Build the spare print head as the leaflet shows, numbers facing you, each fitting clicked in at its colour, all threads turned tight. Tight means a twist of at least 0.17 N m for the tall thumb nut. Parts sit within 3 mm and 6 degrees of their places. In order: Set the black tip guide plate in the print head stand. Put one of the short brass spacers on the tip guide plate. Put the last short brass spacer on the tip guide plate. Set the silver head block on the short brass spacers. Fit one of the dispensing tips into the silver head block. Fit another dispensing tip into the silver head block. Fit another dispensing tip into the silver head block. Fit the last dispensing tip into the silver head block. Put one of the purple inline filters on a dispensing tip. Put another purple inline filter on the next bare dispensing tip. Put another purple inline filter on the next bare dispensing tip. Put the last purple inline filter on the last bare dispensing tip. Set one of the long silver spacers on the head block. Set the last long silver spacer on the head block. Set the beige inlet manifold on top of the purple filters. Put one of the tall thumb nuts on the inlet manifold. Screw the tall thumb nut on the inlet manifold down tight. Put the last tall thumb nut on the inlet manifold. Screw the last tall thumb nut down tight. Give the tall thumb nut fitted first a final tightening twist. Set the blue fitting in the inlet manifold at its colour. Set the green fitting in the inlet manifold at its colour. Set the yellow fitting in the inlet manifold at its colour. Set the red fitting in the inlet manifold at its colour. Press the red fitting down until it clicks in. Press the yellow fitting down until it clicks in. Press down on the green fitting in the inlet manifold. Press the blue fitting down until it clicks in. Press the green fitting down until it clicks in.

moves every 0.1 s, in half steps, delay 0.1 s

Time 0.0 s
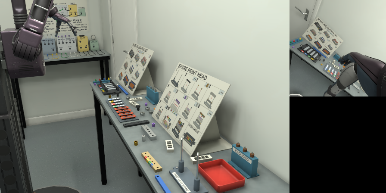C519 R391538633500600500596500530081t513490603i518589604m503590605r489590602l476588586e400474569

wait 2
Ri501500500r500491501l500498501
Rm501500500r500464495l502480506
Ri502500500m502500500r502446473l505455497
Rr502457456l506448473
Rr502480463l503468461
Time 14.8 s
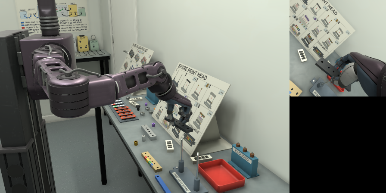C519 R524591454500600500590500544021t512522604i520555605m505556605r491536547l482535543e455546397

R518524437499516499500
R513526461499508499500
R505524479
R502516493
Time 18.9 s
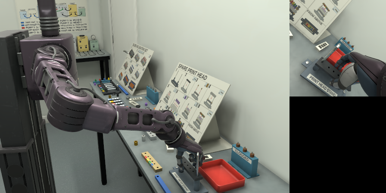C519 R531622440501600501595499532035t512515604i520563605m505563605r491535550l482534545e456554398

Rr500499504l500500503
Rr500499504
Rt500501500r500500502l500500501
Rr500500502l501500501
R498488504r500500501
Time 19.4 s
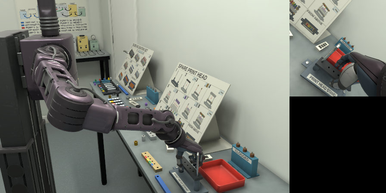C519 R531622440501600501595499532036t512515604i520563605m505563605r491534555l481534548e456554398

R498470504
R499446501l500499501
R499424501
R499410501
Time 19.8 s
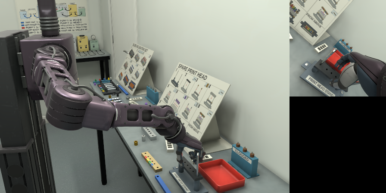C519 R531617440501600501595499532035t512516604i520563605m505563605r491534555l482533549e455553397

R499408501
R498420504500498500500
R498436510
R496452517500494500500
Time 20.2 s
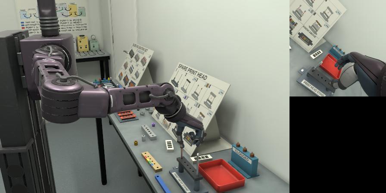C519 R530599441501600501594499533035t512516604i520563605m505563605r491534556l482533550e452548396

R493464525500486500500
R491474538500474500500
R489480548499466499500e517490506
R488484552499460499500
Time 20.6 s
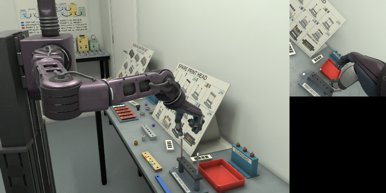C519 R529592444501600501591499541035t512516604i520563605m505563605r491534556l482533550e453547396

R488486552500458500500
R489488550500458500500
R489490550500460500500
R489492548500462500500
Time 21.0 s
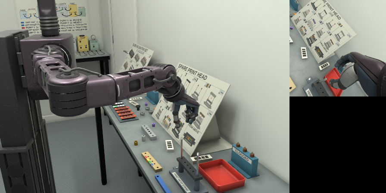C519 R527590454501600501577498564035t512516604i520563605m505563605r491534556l482533550e457545398

R489492548499466501500
R490492542500472500500
R491494538500478500500
R492496527500486500500
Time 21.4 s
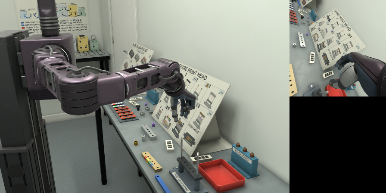C519 R525588463501600501560499580035t512516604i520563605m505563605r491534556l482533550e462546401

R495498515
R497498506500498500500
hold
hold
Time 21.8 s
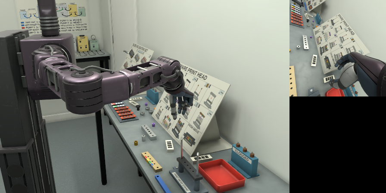C519 R525588466501600501554499584035t512516604i520563605m505563605r491534556l482533550e463546402

hold
B499505506
B498513516
B496523529
B494533540
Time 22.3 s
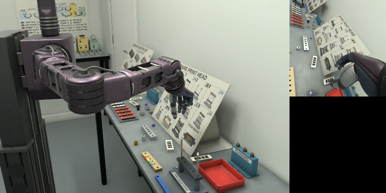C519 R525588470501600501553498585035t512516604i520563605m505563605r491534556l482533550e465546405

B491541550
B490547558
B488553566
B487558572
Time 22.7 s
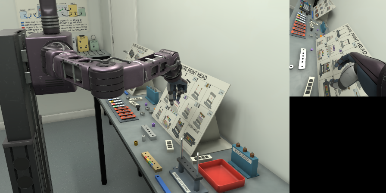C519 R524588505501600501540499592035t512516604i520563605m505563605r491534556l482533550e474546432

B485562577
B485562578
B485563580
B485562578
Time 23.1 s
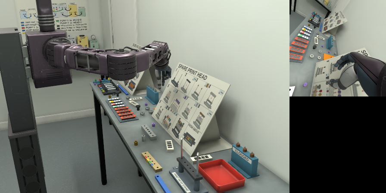C519 R512588557500600501519499598035t512516604i520563605m505563605r491534556l482533550e479546474

B486560575
B487557571
B489552564
B490544555
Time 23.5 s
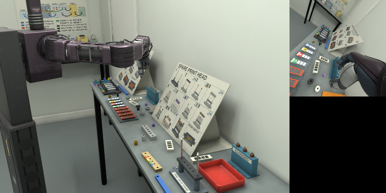C519 R488588606500600501496499600035t512516604i520563605m505563605r491534556l482533550e475546517

B492537546
B494528536
R500500497 B497519524
B498510513
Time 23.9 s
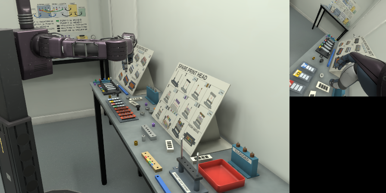C519 R467588633500600501482499598035t512516604i520563605m505563605r491534556l482533550e468546544

hold
hold
hold
hold
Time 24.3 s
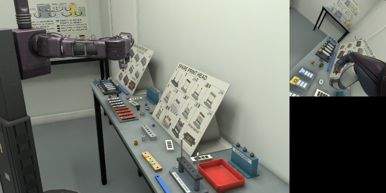C519 R465588636500600501480499598035t512516604i520563605m505563605r491534556l482533550e466546548

hold
hold
hold
hold
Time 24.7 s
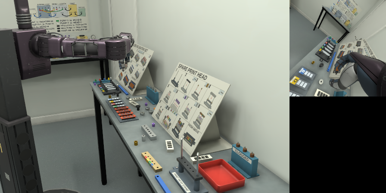C519 R464588637500600501480499598035t512516604i520563605m505563605r491534556l482533550e466546548

R486516508500492500500
R471534519500484500500
R458552528500474500500
R455558531499468499500
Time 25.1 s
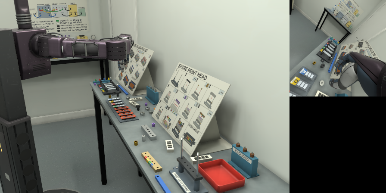C519 R462591638500600501475499597035t512516604i520563605m505563605r491534556l482533550e466547550

R452562530499462499500
R452560530500458500500
R453560529500458500500
R455560528500460500500
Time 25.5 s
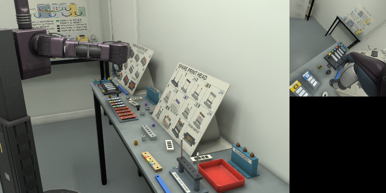C519 R454603644500600501453500588035t512516604i520563605m505563605r491534556l482533550e467553558

R455562528500462500500
R458562525500464500500
R464562522499470499500e491530546
R471558519499478499500e491524541
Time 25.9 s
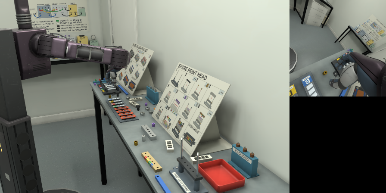C519 R445615649500600500431500573035t512516604i520563605m505563605r491534556l482533550e466560569

R481548512500488500500
R488536505500494500500
R494520500
hold
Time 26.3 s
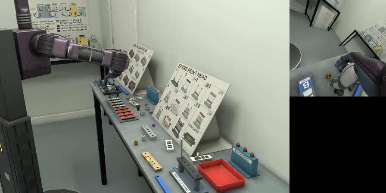C519 R442625652500600500424500565035t512516604i520563605m505563605r491534556l482533550e464565575

hold
hold
R497514500
R499530499
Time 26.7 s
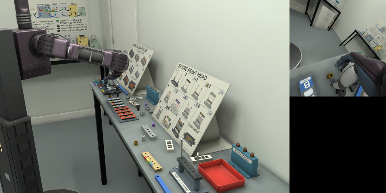C519 R441626651500600500424500565035t512516604i520563605m505563605r491534556l482533550e464565575

R497536500
R499530501
R497518500
hold
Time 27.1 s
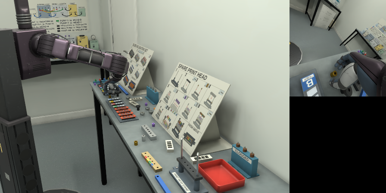C519 R441632651500600500424500565035t512516604i520563605m505563605r491534556l482533550e463568576

R497500500501500499500
hold
hold
Rt500505500i500495500m500495500
hold
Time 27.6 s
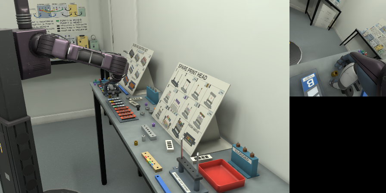C519 R441633651500600500424500565035t512516604i520563605m505563605r491534556l482533550e463569575

Ri500495500m500495500
Rt500504500i500495500m500495500
Ri500495500m500495500
Rt500504500i500495500m500495500
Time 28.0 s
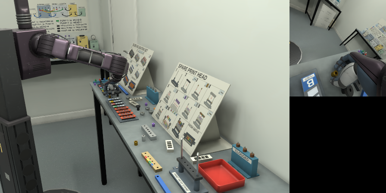C519 R441633651500600500424500565024t512521604i520557605m505557605r491534556l482533550e463569575

Rt500504500i500495500m500495500
Rt500504500i500495500m500495500
Rt500504500i500495500m500495500
Rt500504500i500494500m500495500
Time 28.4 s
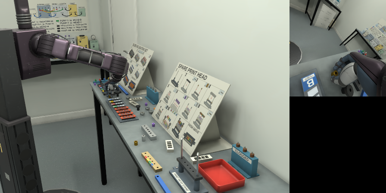C519 R441633651500600500424500565013t513525604i520551605m505551605r491534556l482533550e463569575

Rt500504500i500494500m500495500
Rt500499500m500500499
Rt500506498i499498498m500498498
Rt501511497i499497498m500496498r500500498l501501498
